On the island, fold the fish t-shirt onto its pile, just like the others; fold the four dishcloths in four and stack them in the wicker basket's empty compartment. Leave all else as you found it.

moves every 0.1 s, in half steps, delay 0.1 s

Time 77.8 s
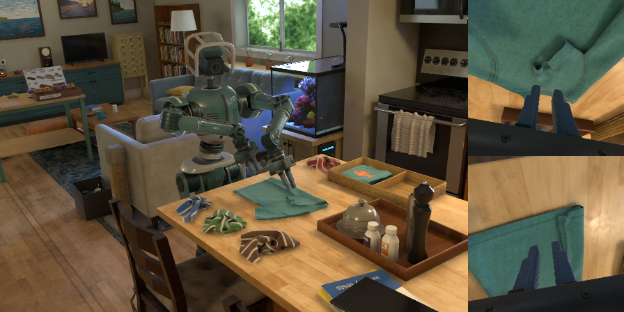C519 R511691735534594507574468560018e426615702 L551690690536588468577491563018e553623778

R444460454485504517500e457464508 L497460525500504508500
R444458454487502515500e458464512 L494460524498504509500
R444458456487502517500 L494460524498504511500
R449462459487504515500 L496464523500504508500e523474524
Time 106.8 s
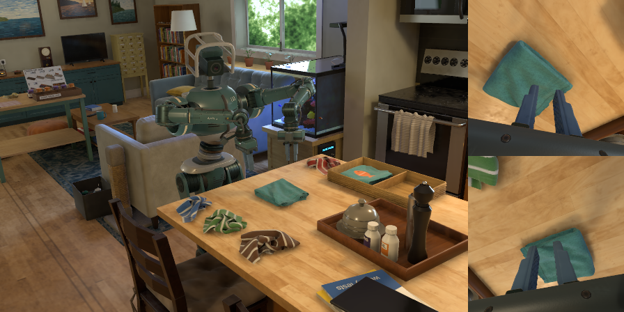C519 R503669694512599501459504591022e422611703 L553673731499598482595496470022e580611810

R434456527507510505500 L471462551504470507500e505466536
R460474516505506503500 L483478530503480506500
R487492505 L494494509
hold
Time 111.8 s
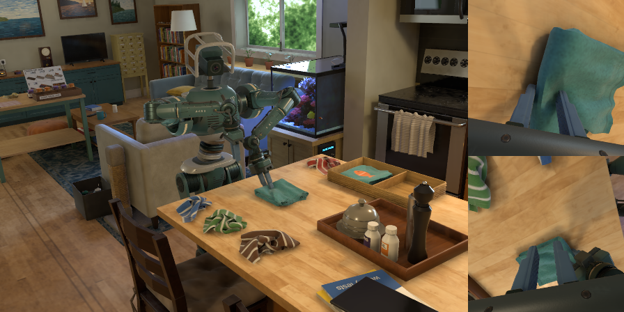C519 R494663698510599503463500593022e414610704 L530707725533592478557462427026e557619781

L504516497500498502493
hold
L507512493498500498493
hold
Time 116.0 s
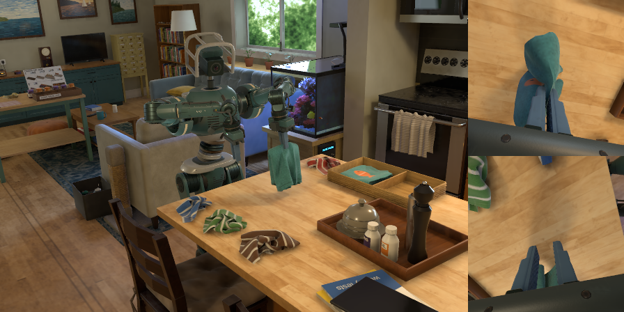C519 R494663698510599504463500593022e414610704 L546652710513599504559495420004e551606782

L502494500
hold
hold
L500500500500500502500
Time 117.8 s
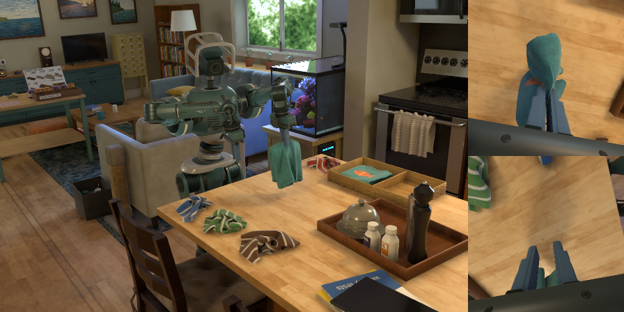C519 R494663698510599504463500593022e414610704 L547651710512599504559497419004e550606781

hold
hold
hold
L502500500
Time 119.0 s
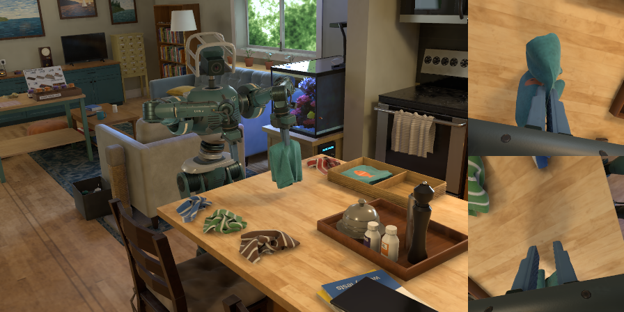C519 R491663700510599503467500594022e411610708 L547651710512599504559496419004e551606781

L511500502502494500500 B497508487
L513500502500494500500 B497508486
L515500501500494500500 B496509484
L515500503500494500500 B496510483
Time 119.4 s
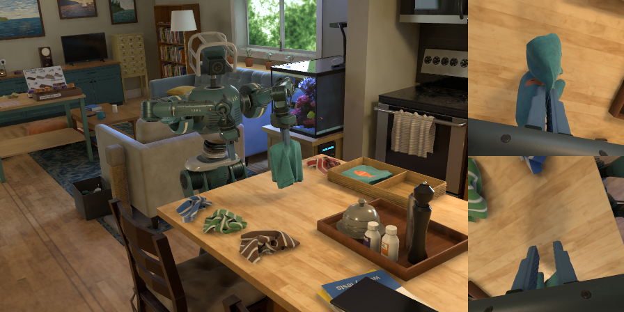C519 R488663702510599503471500596022e408610714 L547651710512599504559497420004e552607781

L515500503500494500500 B496510482
L517498503500492500500 B496511482
L517500503500492500500e505494503 B495512481
L519500502500492500500 B495512480
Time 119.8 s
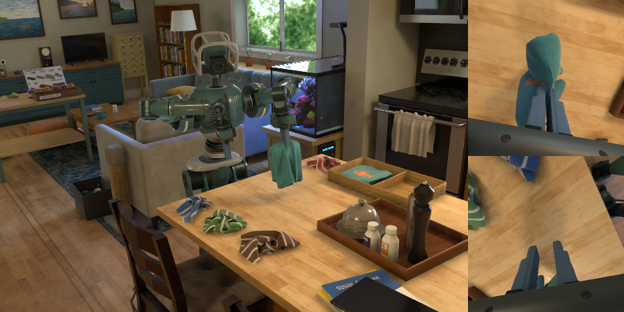C519 R484663705510599502477500597022e405610722 L547651710512599504559497419004e554607781

L519498504500492500500 B495512478
L517500503500492500500 B495513478
L519500502500492500500 B495514478
L523500504500490500500 B495514477
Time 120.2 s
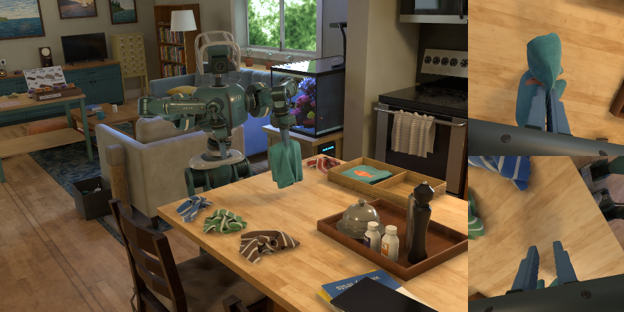C519 R479663709510599502483500599022e402610731 L547651710512599504559496419004e556607780

L523500504500490500500 B495513476
L519500502502492500500 B494514476
L519500502502492500500 B494514476
L521500504500490500500 B494514476
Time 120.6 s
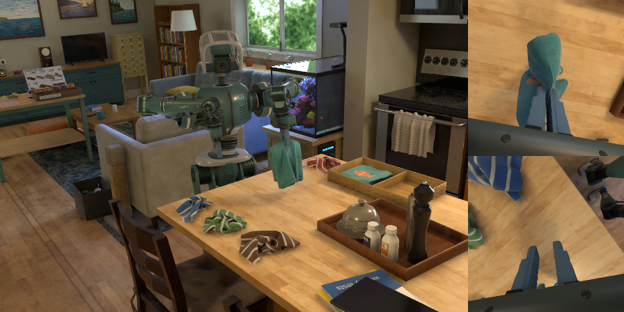C519 R474663713510599501491500600022e399610741 L547651710512599505558497419004e558607779

L523498504498490500500 B495514476
L521500502500490500500 B495515476
L521500502500490500500 B494515476
L521500504500490500500 B494514476
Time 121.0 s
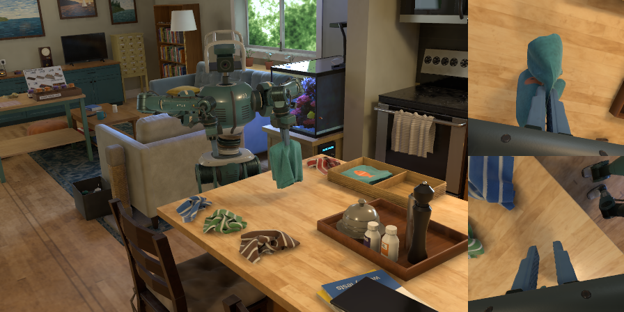C519 R470663718510599500498500600022e397610751 L547651710512599504559497419004e562607778

L521498504500492500500 B495514477
L519498502500492500500 B495514477
L521500502500490500500 B495513477
L521500504500492500500 B495513478
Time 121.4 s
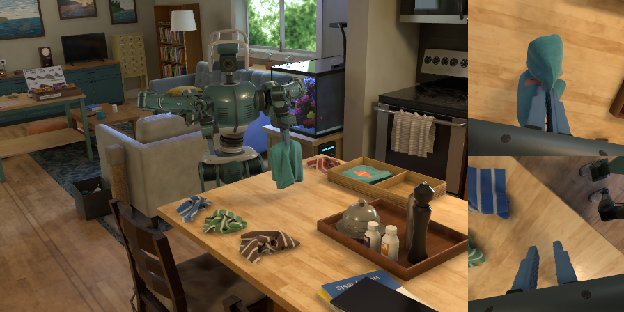C519 R467663723510599499505500600022e396610762 L547651710512599504559496419004e565607777

L517500503500492500500e509494504 B495513479
L517500503500492500500e507492505 B495512479
L519498502500492500500 B495511480
L517500503500492500500 B495511481
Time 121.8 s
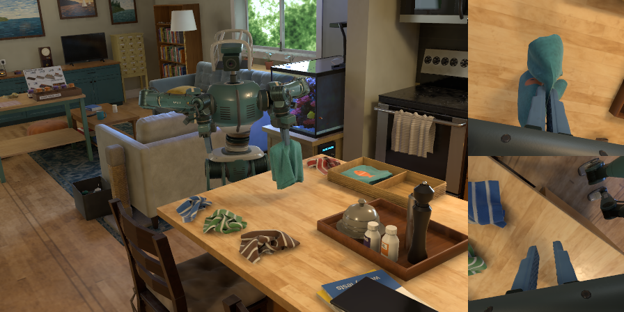C519 R463663728510599499512500599022e396610771 L547651710512599504559496419004e568606777

L516500501500492500500 B496511482
L516500501500494500500 B496511482
L515500501502494500500 B496510483
L513500502500494500500 B496509485
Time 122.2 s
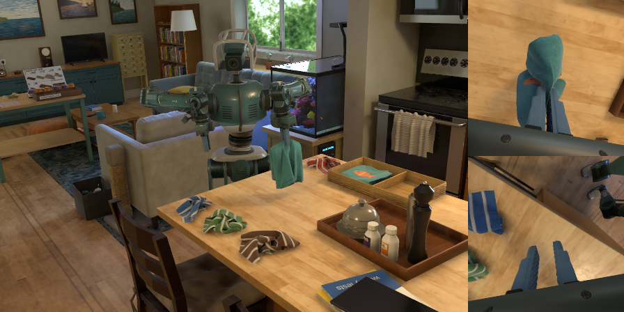C519 R461663732510599498517500599022e396610779 L547651710512599504558497419004e570606775

L511500502500494500500 B497508487
L511500502500496500500 B497507488
L511500502500496500500 B497506489
L508500500500496500500 B498506490
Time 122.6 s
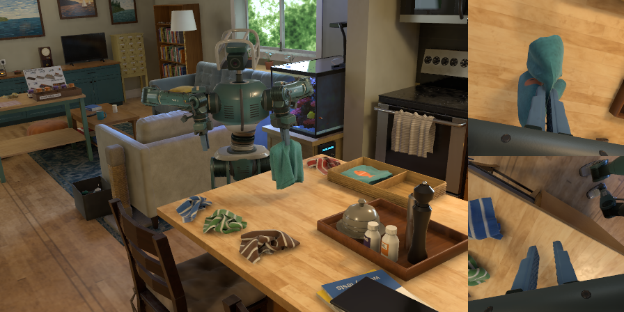C519 R460663735510599498521500598022e396610784 L547651710512599504558496419004e572606775

L506498501500496500500 B498505491
L506500501 B498504492
L504500501500498500500 B498504494
L502500502 B499503496
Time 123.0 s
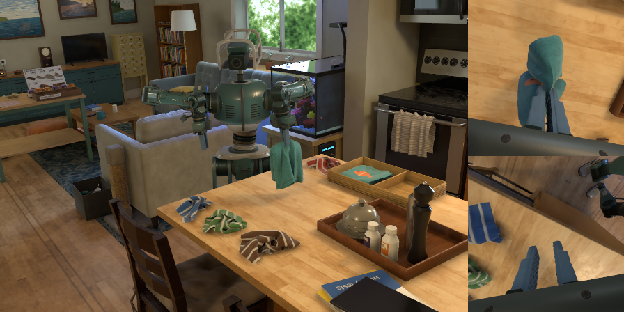C519 R458663737510599497523500597022e396610788 L547651710512599504558496419004e573606774

L504500499 B500502497
hold
hold
hold
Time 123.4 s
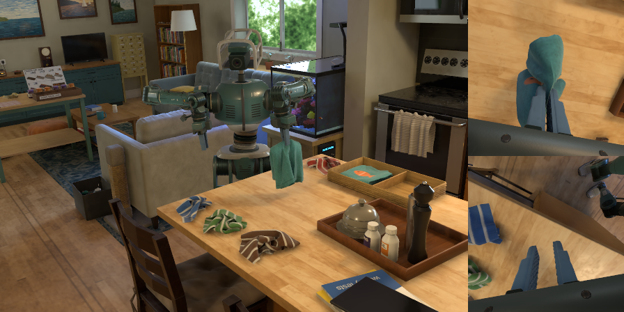C519 R458663737510599497524500597022e397610788 L547651710512599504558496419004e573606774

hold
hold
hold
hold
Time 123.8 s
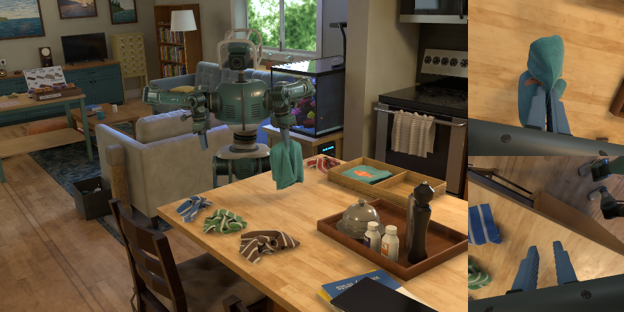C519 R458663737510599497524500597022e397610788 L547651710512599504558496419004e573606774

hold
hold
hold
hold
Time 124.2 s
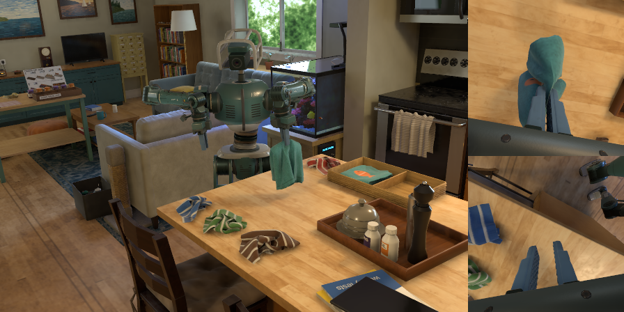C519 R458663737510599497524500597022e397610788 L547651710512599504558496419004e573606774

hold
hold
hold
hold
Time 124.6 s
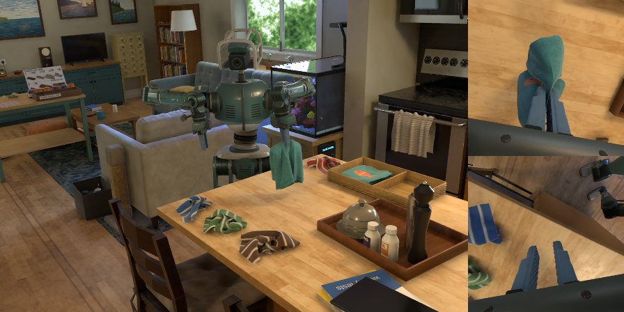C519 R458663737510599497524500597022e397610788 L547651710512599504558496419004e573606774

hold
hold
hold
hold
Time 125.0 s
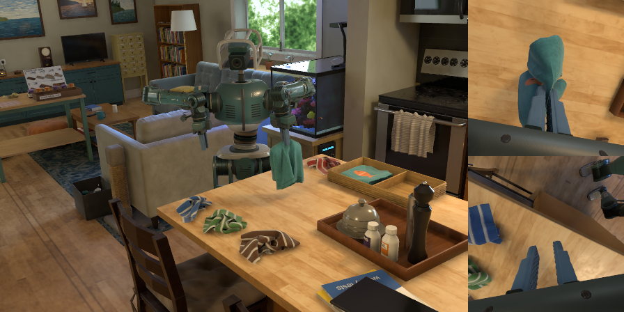C519 R458663737510599497524500597022e397610788 L547651710512599504558496419004e573606774

hold
hold
hold
L534490510500514500500
L567480519500526500500
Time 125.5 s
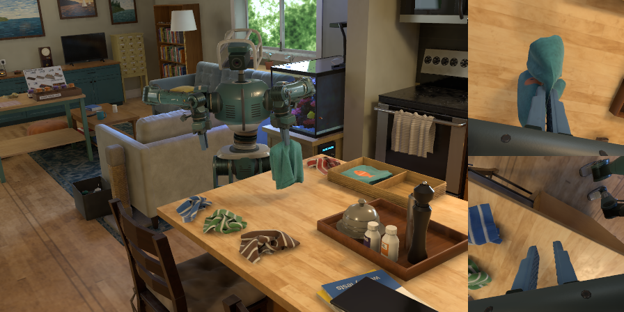C519 R458663737510599497524500597022e396610788 L548651710512599504557496418004e576606775

L582476523500530500500
L580478523500532500500
L576478522500532500500e564486534
L576478524502530500500
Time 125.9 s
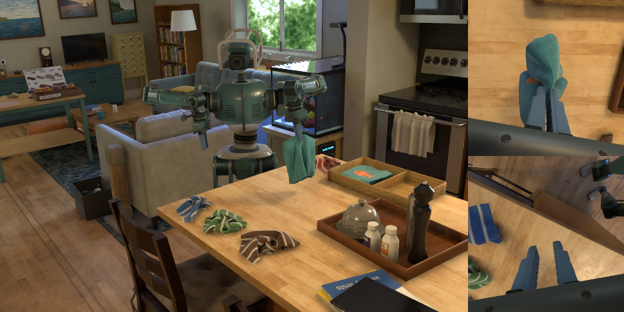C519 R459663737510599497524500597022e396610788 L565646715512599500536496407004e593603782

L578478523502530500500
L578480523500530498500
L578478523500532498500
L578478523500532500500e546500538
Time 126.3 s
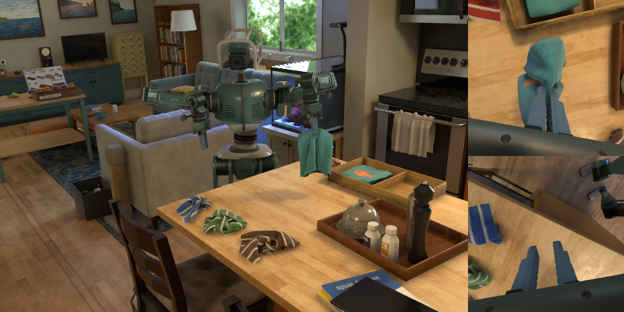C519 R458663737510599497524500597022e396610788 L582642721513599498513496401004e605603790

L576488526502530500500e543498541
L573498530502530498500e545508540
L573500530502530498500e545514540
L573500530502530498500e543516541
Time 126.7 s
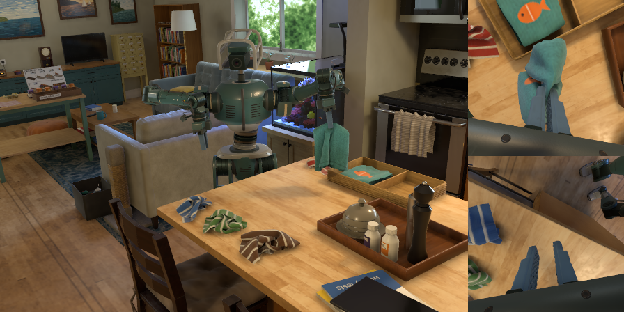C519 R458663737510599497524500597022e397610788 L599640727512599496489497401004e615605799

L574500532502530500500e539514541
L574502532502530500500
L573502530502530498500
L573500530502530498500
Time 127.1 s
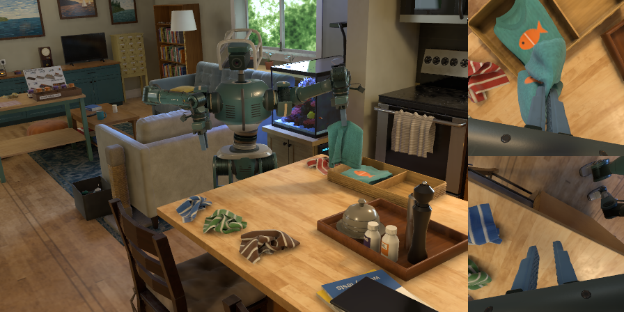C519 R458663737510599497524500597022e396610788 L615640734511599494467498406004e623609808

L574500532502532498500
L572502533502530498500
L574502532502530500500
L573500530502530500500
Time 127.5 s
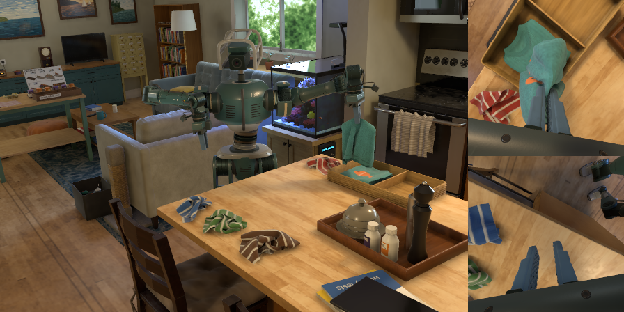C519 R458663737510599497524500597022e396610788 L631641741510599492446499416004e628613816

L571500531502530498500e514508528
L569502531502530498500e512504528
L556502528504522497500e508508521
L539504523503514495500
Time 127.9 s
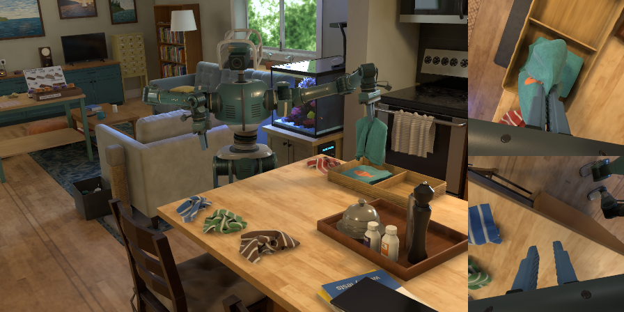C519 R458663737510599497524500597022e396610788 L646641748508599491429500430004e631615821

L532506520503510495500
L531504520503508495500
L531504520504508497500
L532504520504510497500
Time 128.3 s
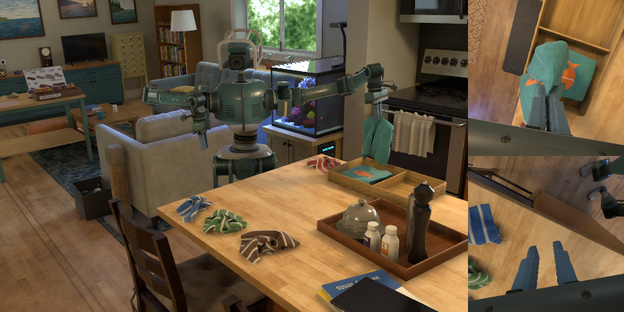C519 R458663737510599497524500597022e396610788 L654642753511599493424504436004e632617824

L532504520503510495500
L531504520503508495500
L519502513
hold
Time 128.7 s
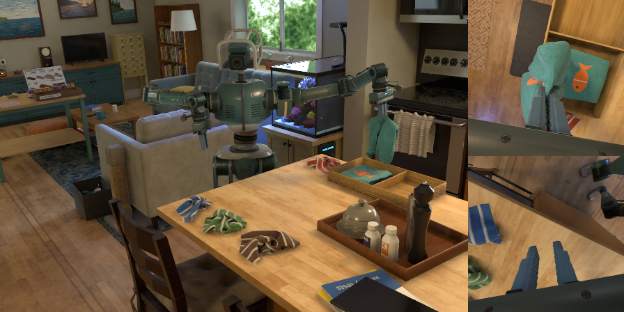C519 R458663737510599497524500597022e397610788 L661643757512599494420507441004e633618826

hold
hold
hold
hold
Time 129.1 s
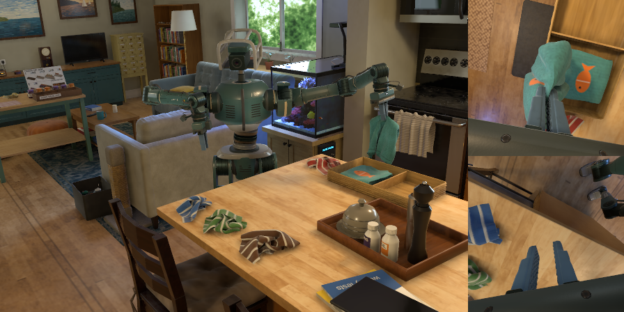C519 R458663737510599497524500597022e397610788 L661643757513599494420507441004e633618826

hold
hold
hold
hold
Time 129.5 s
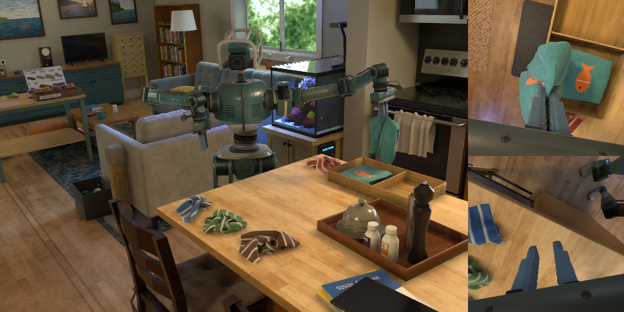C519 R458663737510599497524500597022e397610788 L661643757513599494420507441004e633618826

hold
hold
hold
hold
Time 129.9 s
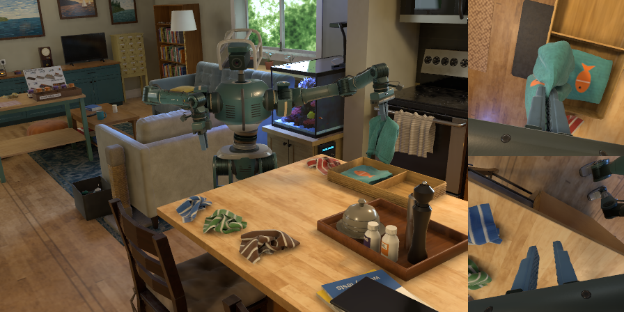C519 R458663737510599497524500597022e397610788 L661643757513599494420507441004e633618826

hold
hold
hold
hold
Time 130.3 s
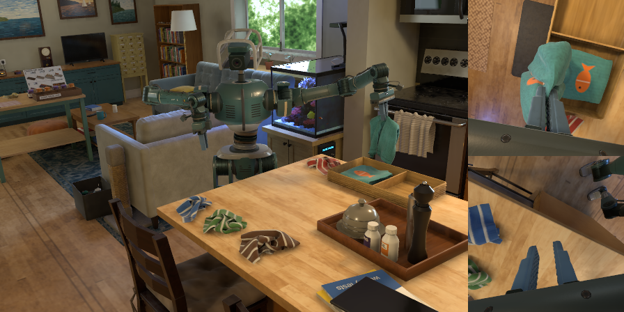C519 R458663737510599497524500597022e397610788 L661643757513599494420507441004e633618826

hold
hold
hold
hold
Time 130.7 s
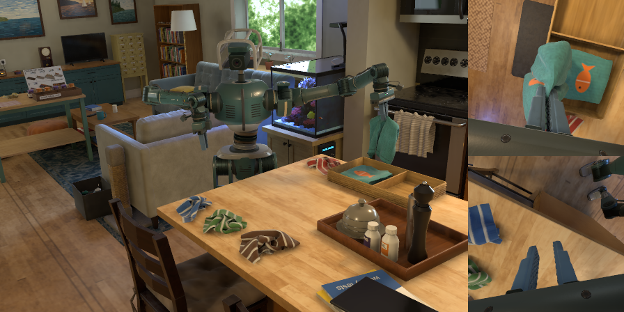C519 R458663737510599497524500597022e397610788 L661643757513599494420507441004e633618826

hold
hold
hold
hold
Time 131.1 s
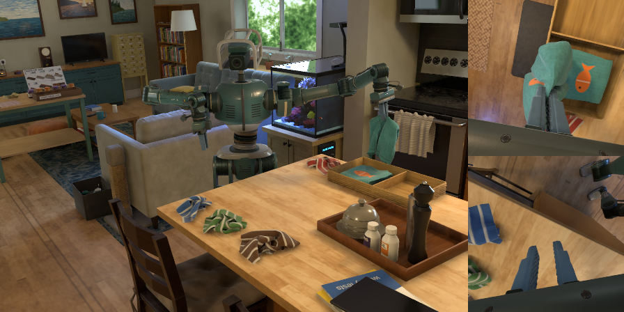C519 R458663737510599497524500597022e397610788 L661643757513599494420507441004e633618826

hold
hold
hold
hold
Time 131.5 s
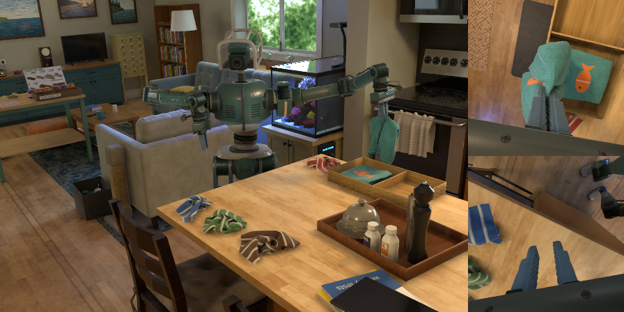C519 R458663737510599497524500597022e397610788 L661643757513599494420507441004e633618826

hold
hold
hold
hold
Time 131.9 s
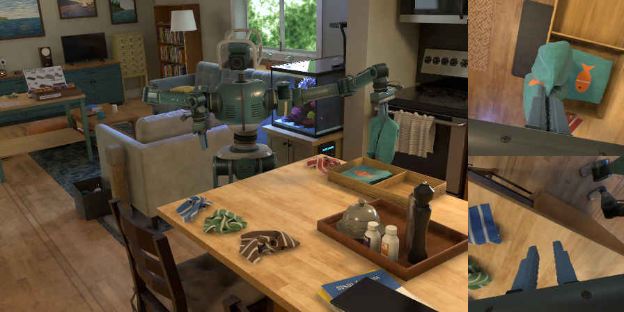C519 R458663737510599497524500597022e397610788 L661643757513599494420507441004e633618826

hold
hold
L489512494503502495500
L477522488507502493500
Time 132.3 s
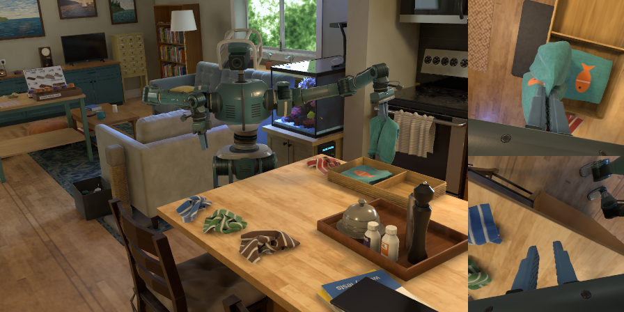C519 R458663737510599497524500597022e397610788 L660643757513599494420507441004e633618825

L473524485506500491500
L473524485506500491500
L475524485507500493500
L474522483505500493500
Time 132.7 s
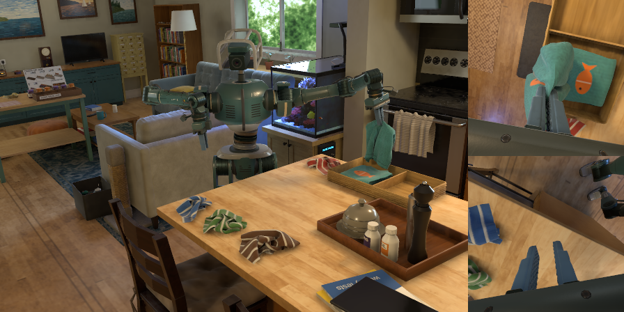C519 R458663737510599497524500597022e397610788 L655649754520598500420516442004e633619823

L474520481505500493500
L474520481505500493500
L474520481505500493500
L474520483505502493500e492492481
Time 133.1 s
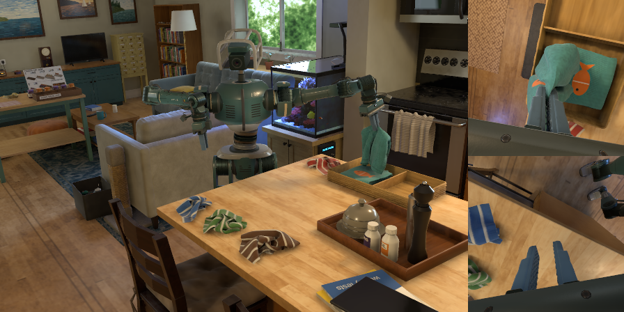C519 R458663737510599497524500597022e397610788 L649654749526597504422523442004e631618819

L474520483505502493500e490486480
L474520481505500493500e489494476
L476522482505500493500e489496478
L479524486505500493500e489496478
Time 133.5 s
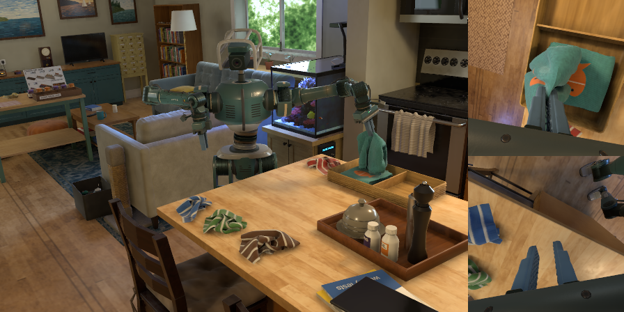C519 R458663737510599497524500597022e397610788 L643658745531595507423530444004e629616814

L481524485505500495500
L479526486507500495500
L479524486505500493500
L481524485505500493500
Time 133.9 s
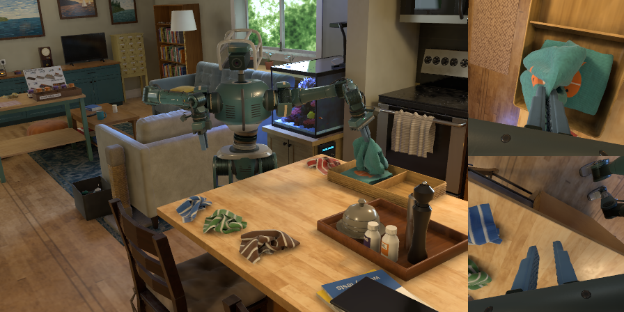C519 R458663737510599497524500597022e397610788 L639664742536593512425536445004e626616809

L481524485505500493500
L479524486505500493500
L479526486505500493500
L483524487505500493500
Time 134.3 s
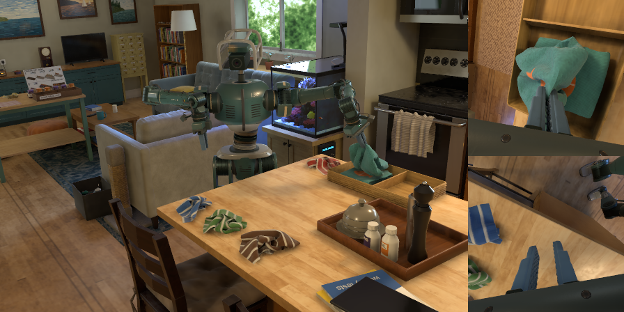C519 R458663737510599497524500597022e397610788 L634669739541590515427542446004e623617804

L490514492
L496504499502500498500
hold
L500500500
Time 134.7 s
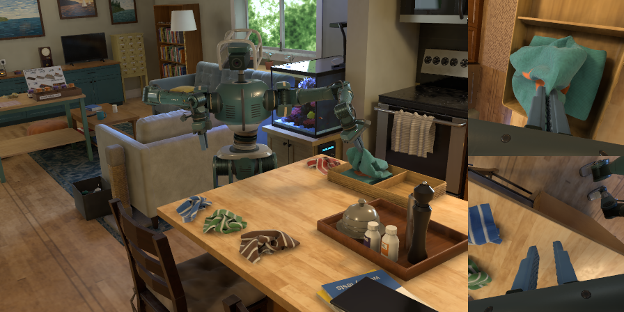C519 R458663737510599497524500597022e397610788 L633672738544588517428545447004e622617802

hold
hold
hold
L493512495504500497500
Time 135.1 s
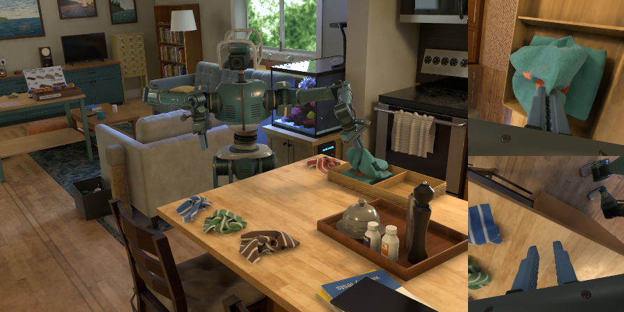C519 R458663737510599497524500597022e397610788 L633672738544588517428545447004e622617801

L484526489505500493500
L481532485506500491500
L481530487507502493500
L481530487505502493500
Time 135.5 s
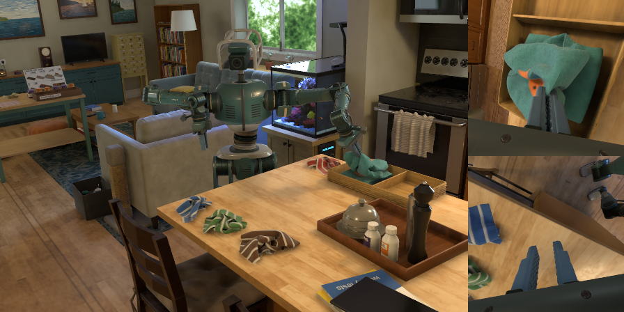C519 R458663737510599497524500597022e397610788 L629678735549585521431552450004e618619795

L481530487505500493500
L481530487507500493500
L481530487506500491500
L484528489506500491500
